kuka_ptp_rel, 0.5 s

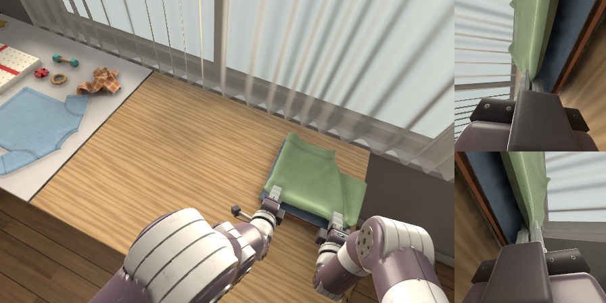R joints -9 84 17 89 10 -80 -88, 559 -148 70, 94 -2 -35, 35 -1 94, 8. L joints -25 63 83 15 -152 52 81, 565 49 69, 93 -2 -35, -35 1 -94, 7. Torso joints 827. Base. Camera 154 78 847, 52 19 -83, 41 -91 5

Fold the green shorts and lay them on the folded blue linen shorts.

R: PTP_REL {A1 -0.44, A2 -0.35, A3 0.64, A4 0.90, A5 0.27, A6 -0.20, A7 0.34}
R: GRIP(4.2)
L: PTP_REL {A1 -0.05, A2 -1.33, A3 1.64, A4 0.72, A5 -0.20, A6 0.30, A7 0.50}
L: GRIP(4.8)
